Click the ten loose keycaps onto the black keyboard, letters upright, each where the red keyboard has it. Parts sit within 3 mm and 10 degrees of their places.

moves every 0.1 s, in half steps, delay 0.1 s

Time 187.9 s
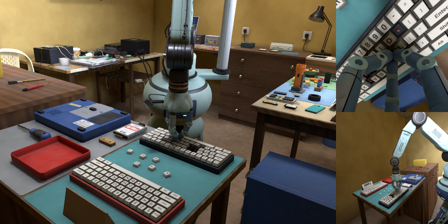C521 R509600457500600500539500592000t500493647i508505648m493504648e513466506

R500508500t500506498i494496497m507496496
R500512500t500506497
R500516500i493496496m507496496
R500518500
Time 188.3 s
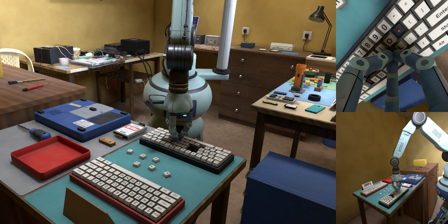C521 R509601457500600499539501592000t500494647i507504647m494505647e513466506

R500522500i494496497
hold
hold
R498502502
R498486500502502500500t500500499i498498498m502498498
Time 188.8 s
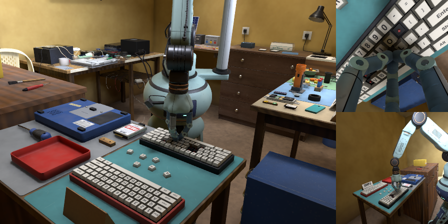C521 R509601457500600499539501592000t500494647i507504647m494504647e513466506

R488480488500510500500t500493499i505502499m495502499
R475482476500522500500t500488500i509505500m490505500
R453486456500542500500t500489500i509506500
R436488439500560500500i507504501
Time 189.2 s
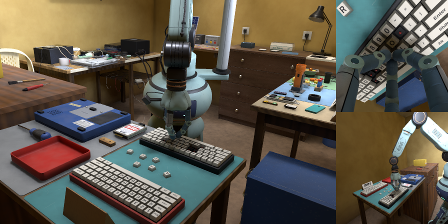C521 R505597453500600500550500587012t500485646i512507646m488507646e510467505

R428494432500566500500m497502500
R424500429500570500500
R426508430500570502500
R431514436500564502500
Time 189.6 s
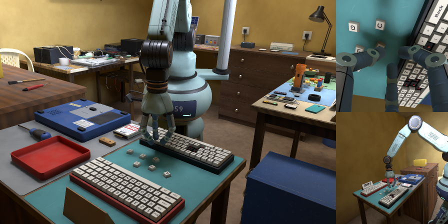C521 R489596438500600500586500551022t500481646i517509647m484510647e502475498

R448514451500546500500
R468510469498530500500
R487504486498514500500
hold
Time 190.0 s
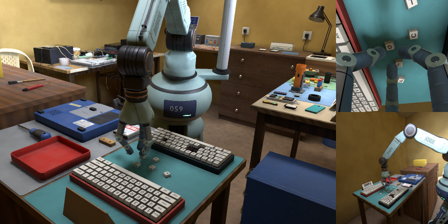C521 R480599429500600500597500522023t500481646i517509647m483510647e498482494

R500500500
hold
R500502500
R500512500
R500524500500502500500
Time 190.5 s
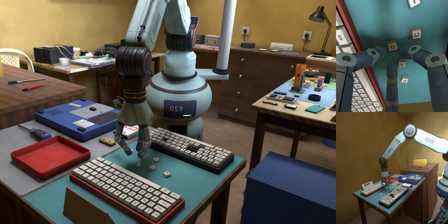C521 R480599429500600500598500522023t500481646i517509647m483510647e498483494

R500532500
R500534500
R500528500
R500518500
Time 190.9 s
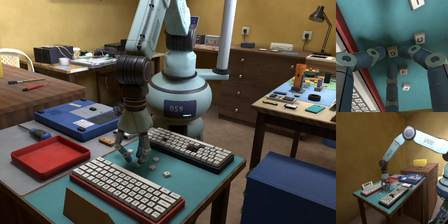C521 R480606429500600500598500521023t500481646i517509647m483510647e497486491

R500510500
hold
hold
Rt500505500i495497500m504497500
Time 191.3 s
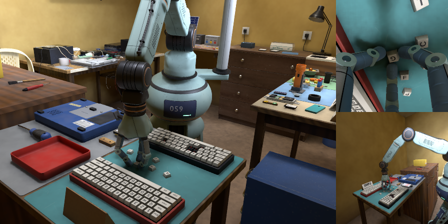C521 R480608429500600500598500521023t500481646i517509647m483510647e497487491

hold
Rt500505500i495497500m504497500
Rt500505500i495497500m505497500
Rt500502499i496498498m504498498
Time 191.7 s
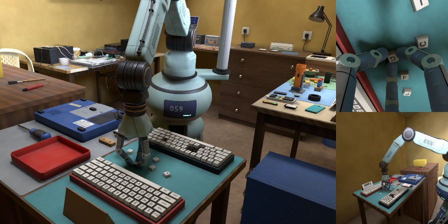C521 R480608429500600500598500521014t500485647i513507648m486508647e497487491

Rt500503497i494497496m506497496
Rt500503497m505497496
Rt500504498i495497497
Ri496497498m504498498
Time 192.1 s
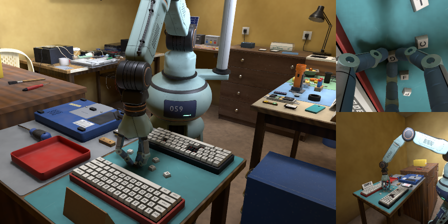C521 R480608429500600500598500521013t500485646i512507646m487507646e497487491

hold
hold
R500490500
R500478502
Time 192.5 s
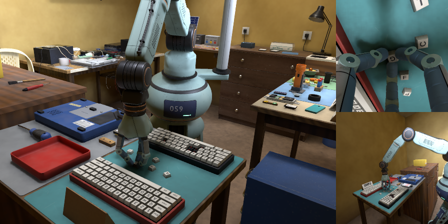C521 R480607429500600500598500521013t500485646i513507647m487507646e497487491

R507466503500508500500
R516460507500520500500
R535460516500540502500
R554468527502560500500
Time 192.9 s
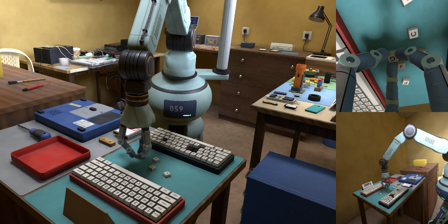C521 R483599431500600499600500505013t500485646i513507647m487507646e500480495

R565482531502574500500
R569494532500580500500m503497498
R571498533500582500500
R572498535500584500500
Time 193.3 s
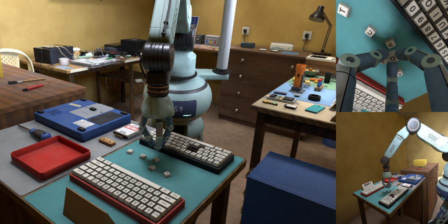C521 R498597438500600499586500449013t500485646i513507647m487507646e508473499

R569500534502582500500
R569502534502582498500
R569506532500580498500
R563508531500574500500
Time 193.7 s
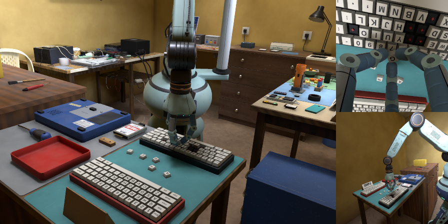C521 R514597445500600499541499409013t500485646i512507647m487507646e515469502

R547506522500556500500
R529506513502536500500
R511504506502516498500
hold
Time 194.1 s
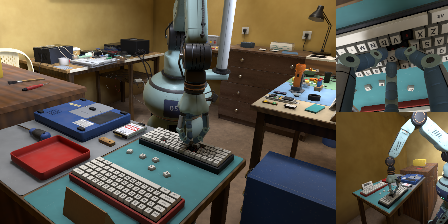C521 R521598449500600500513500401013t500485646i512507647m487507646e518468503

R500500500500500500500
hold
hold
R500504500500492500500
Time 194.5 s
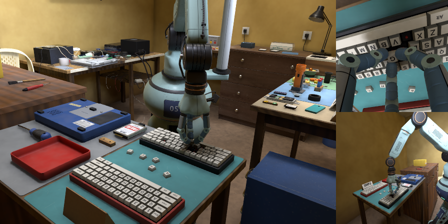C521 R521598449500600500513500401013t500485646i512507647m487507646e519469503

R500508500500486500500
R500510500
R500508500t500503499i497498498m503498499
Rt500501500i499499500m501499500
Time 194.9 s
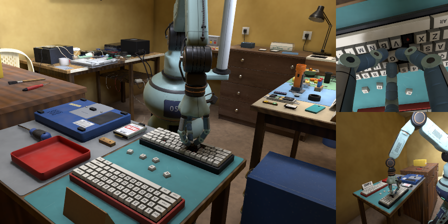C521 R521600449500600500519500402014t500485646i512507647m487507646e519470502

R500502500t500499500i501501500m499501500
Rt500497500i503501500m498501500
hold
hold
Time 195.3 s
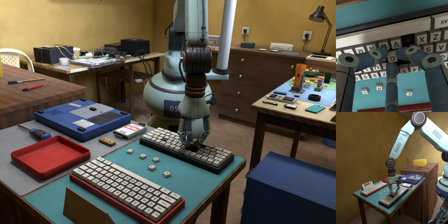C521 R521601449500600500519500402018t500482647i515508647m485508646e519470502

Ri501501500
Rm499501500
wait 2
R498498498
R497496496t500505500i495498500m504498500
hold
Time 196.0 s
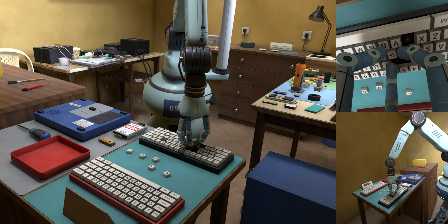C521 R521600448500600500519500402019t500483647i515508647m484509647e518470502

Rt500505500i495498500m504498500
Rt500505500i495497500m505498500
Rt500505500i495497500m504498500
Rt500505500i495497500m505497500
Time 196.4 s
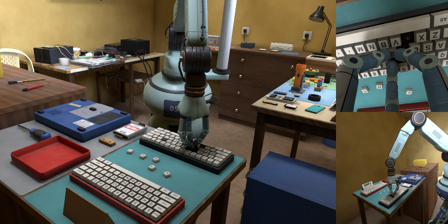C521 R521600448500600500519500402006t500490647i509505647m490506647e518470502

Rt500505500i495497500m505497500
Rt500505500m505497500
Rt500502499i497498498m502499499
R500504500t500505497i493495496m506496496
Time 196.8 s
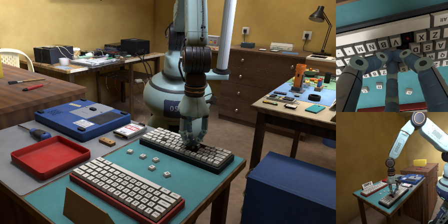C521 R521600448500600500519500402000t500493648i507504648m493504648e518470502

R500508500t500506497i492495496m507496496
R500510500
R500514500
R500518500i493495496
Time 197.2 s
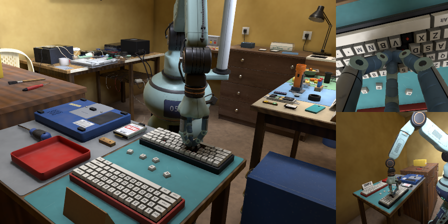C521 R521601448500600500519500402000t500493647i505503647m493504647e518470502

R500520502
hold
hold
R500504500t500504498i495496497m505497497
R498488498t500498499i501500499m499501499
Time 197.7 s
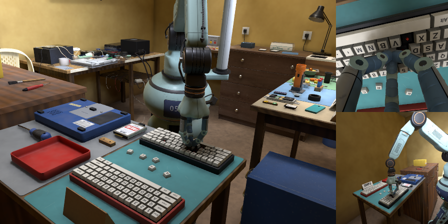C521 R521601448500600500519500402000t500493647i505504647m493504647e518470502

R489480484500508500500t500490499i509504499m493504499
R477480464500516500500t500488499i511506499m490506499
R461488434500528500500m492505500
R444492407500538500500
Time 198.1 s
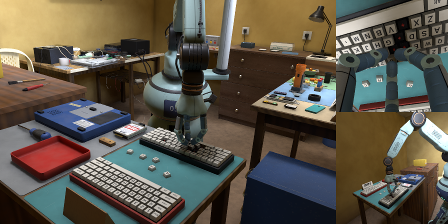C521 R516597440500600500507500400019t500482646i515508646m485508646e516472500

R438502396500544500500
R440510399498542500500
R455512425498532500500
R471510455498520500500
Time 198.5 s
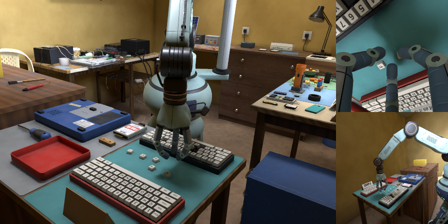C521 R504598420500600500478500403023t500480646i517510646m484510646e510485490

R486506480
hold
hold
hold
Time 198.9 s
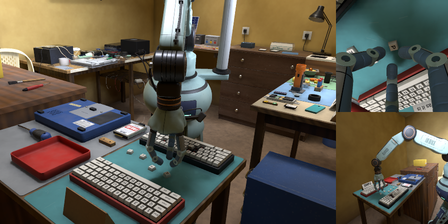C521 R502599417500600500474500404023t500480646i517510646m484510646e509487489

R502514498
R500526498500502500500
R500532500
R500534500
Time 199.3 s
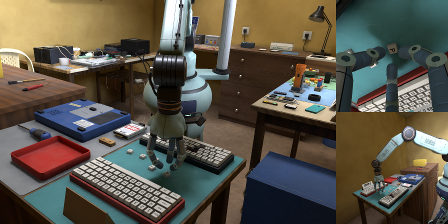C521 R502603417500600500473500404023t500480646i517510646m484510646e509490487

R500528500
R500518500
R500508500
hold
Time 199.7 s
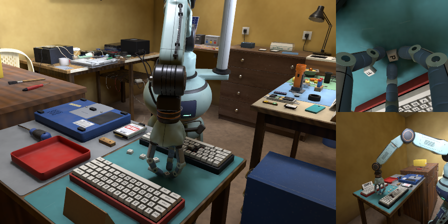C521 R502608417500600500473500404023t500480646i517510646m484510646e509493486

R500500500
Rt500504500i496498500m504498500
hold
Rt500504500i496498500m504498500
Rt500504500i496498500m504498500
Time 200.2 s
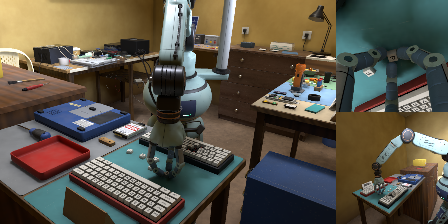C521 R502608417500600500473500404016t500484646i514508647m487508646e509493486

Rt500504500i496498500m504497500
Rt500501500i498499499m502499499
Rt500503498i495497497m504497497
hold
hold
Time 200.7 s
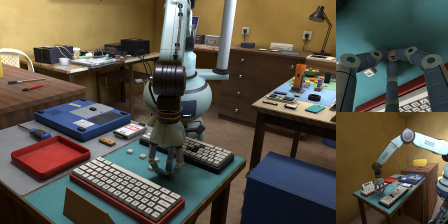C521 R502608417500600500473500404013t500485646i512507646m488507646e509493486

Ri496498498
hold
hold
R500490500
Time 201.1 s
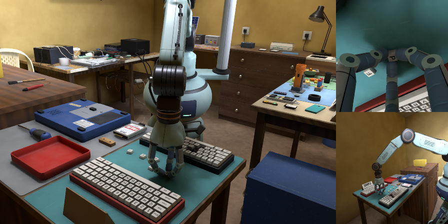C521 R502608417500600500473500404013t500485646i512507646m488507646e509493486

R500480502500502500500
R500468512500508500500
R499460527500520500500i497497498
R498460555500544500500
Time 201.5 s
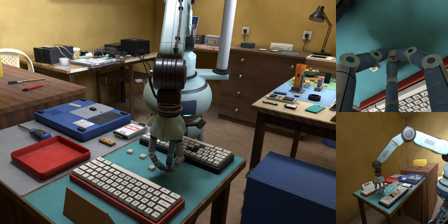C521 R502601420500600499466499406013t500485646i512507646m488507646e509486489

R495468582502566500500
R495480603502582500500
R494494611502588500500
R496504607502586500500
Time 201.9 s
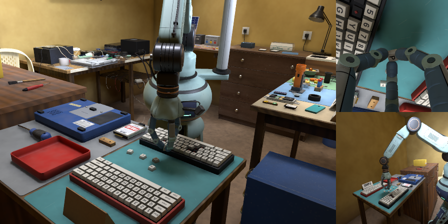C521 R501597441500600499420500440013t500485646i512507646m488507646e509472501

R496508598502580500500
R497508574502560502500
R497506547502538502500
R498502521500516500500
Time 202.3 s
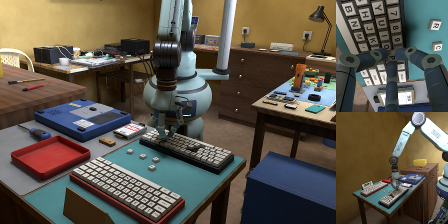C521 R500598457500600500402500482013t500485646i512507646m488507646e509465507

R499500504500504500500
hold
hold
R500506500500502500500
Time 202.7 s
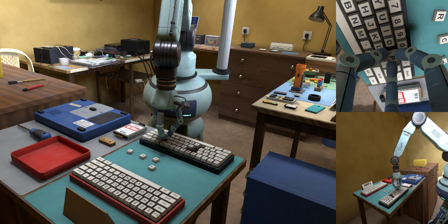C521 R500598458500600500401500484013t500485646i512507646m488507646e509465507

R500510500
R500510500
R500508500t500502499i498498499m502499499
Rt500501500i499499500m501500500
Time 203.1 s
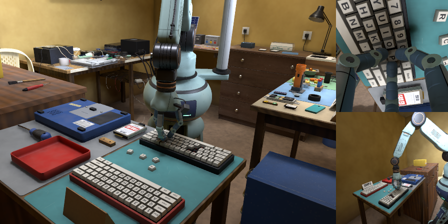C521 R500600458500600500401500485013t500485646i513507646m488507646e508466506

R500502500t500499500i501501500m499501500
Rt500497500i502501500m498501500
hold
hold
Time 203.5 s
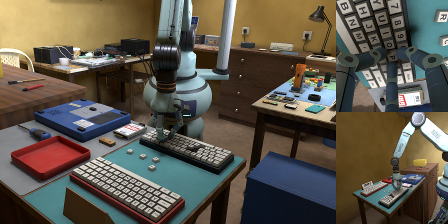C521 R500601458500600499401500485017t500482646i514508646m487508646e508466506

Ri501501500m498501500
Ri501501500
Ri501501500
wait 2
R500498500
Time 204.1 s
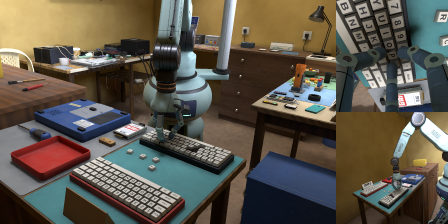C521 R500601458500600499401500485020t500482646i516509647m485509646e508466506

R498496500t500504500i496498500m503498500
hold
Rt500505500i496498500m503498500
Rt500505500i495497500m504498500
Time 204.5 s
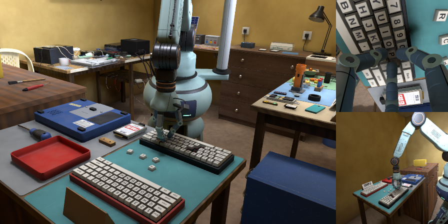C521 R500600458500600499401500485013t500486646i512507647m487507646e508466506

Rt500504500
Rt500504500i495497500m504498500
Rt500505500i495497500m504498500
Ri495497500m504498500
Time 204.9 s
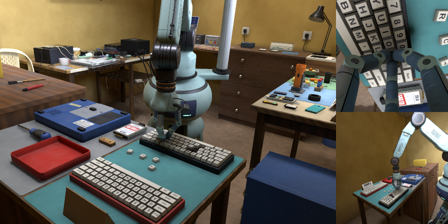C521 R500600458500600499401500485002t500491647i507504647m491505646e508466506

Rt500505500m504498500
R500504500m504497500
R500508500t500504498i493496496m505497497
R500512500t500505497m506496496
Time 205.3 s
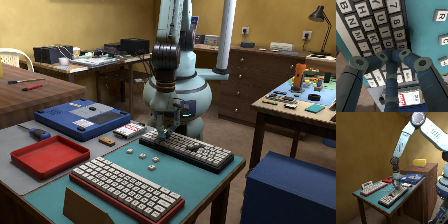C521 R500600458500600499401500485000t500493648i506504648m493504648e508466506

R500518500t500506497i492495496m507496496
R500520502
R500522502
hold
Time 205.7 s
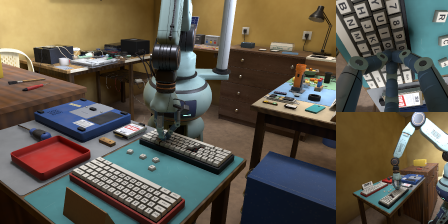C521 R500601458500600499401500485000t500493647i505504647m493504647e508466506

hold
R500504502t500504498i495496497m505497497
R498488500t500497499i501500499m499501499
R487482496502496500500t500490499i508505499m493505499
R470482489500492500500t500488500i511506499m491506500
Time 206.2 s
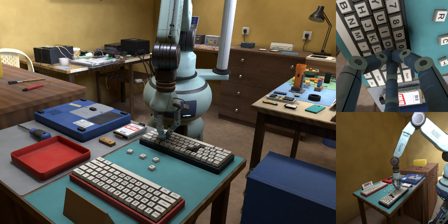C521 R498599457500600500401500483003t500490646i507504647m491505646e508465507

R443486478500486500500t500491500
R421490468500480500500
R412502466500478500500
R417510469500478500500m499500500
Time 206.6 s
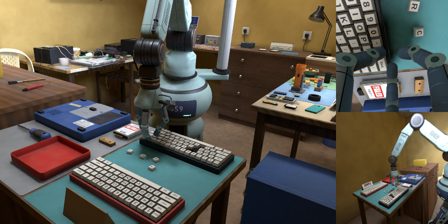C521 R483597452500600500404500471022t500481646i517510646m484510647e501468505

R437512477500482500500
R461510485500490502500
R482506493498496502500
R495502497
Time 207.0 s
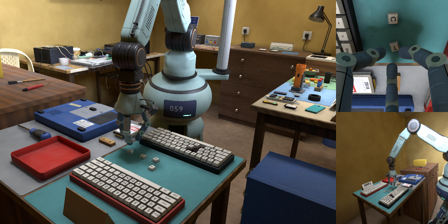C521 R473599448500600500408500462023t500481646i517510646m484510647e495473502

R500500500500500500500
R500500500
hold
R500502500
